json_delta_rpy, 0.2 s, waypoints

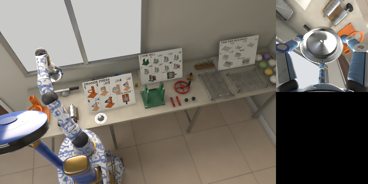R 583 130 382, 1 0 -100, -25 97 -1, 108, tips 0 -63 147, 54 31 146, -53 30 147. Base. Camera -541 -248 1621, 55 -14 -83, -25 -97 0

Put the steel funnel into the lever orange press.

{"arm": {"position": {"x": 0.4, "y": -0.8, "z": 0.1}, "grip": 0.65, "thumb": {"thumb_x": 0.0, "thumb_y": 15.8, "thumb_z": 0.1}, "index": {"index_x": -23.8, "index_y": -11.5, "index_z": -1.0}, "middle": {"middle_x": 24.1, "middle_y": -12.2, "middle_z": -1.0}}, "base": {"forward": -0.1, "left": 37.3, "turn_left": 0.0}}
